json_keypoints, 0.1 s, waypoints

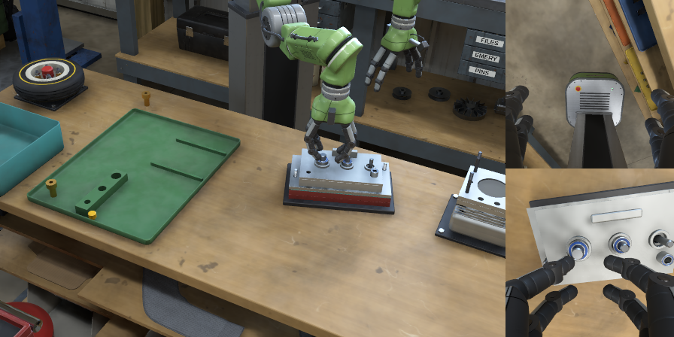R 561 -309 125, 1 -1 -100, 70 71 0, 30, tips 19 -23 146, 18 23 146, -18 23 147, -18 -22 147. L 386 46 135, 0 0 -100, 0 -100 0, 126, tips 18 74 147, 18 -74 147, -18 -74 147, -18 74 147. Base. Camera 1491 -1130 984, -67 44 -60, 54 84 2
{"right": {"points": [559.5, -308.1, 245.4, 543.2, -326.8, 125.3, 578.7, -291.0, 125.5], "thumb": [18.7, -23.2, 146.3], "index": [18.4, 23.2, 146.3], "middle": [-18.4, 22.7, 146.6], "ring": [-18.4, -22.4, 146.7]}, "left": {"points": [385.7, 46.4, 254.6, 385.6, -26.6, 134.6, 385.6, 119.5, 134.7], "thumb": [18.4, 74.0, 146.6], "index": [18.4, -74.1, 146.5], "middle": [-18.4, -74.1, 146.5], "ring": [-18.4, 74.1, 146.5]}, "base": [0.0, 0.0, 0.000]}

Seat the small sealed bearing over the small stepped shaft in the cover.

{"right": {"points": [608.2, -265.3, 255.6, 592.3, -279.9, 135.6, 624.7, -251.0, 135.7], "thumb": [18.7, -18.6, 145.8], "index": [18.4, 17.3, 145.3], "middle": [-18.4, 15.4, 145.1], "ring": [-18.4, -15.2, 145.2]}, "left": {"points": [386.0, 46.1, 254.5, 386.0, -27.0, 134.5, 385.9, 119.1, 134.5]}, "base": [-0.2, -0.1, 0.000]}
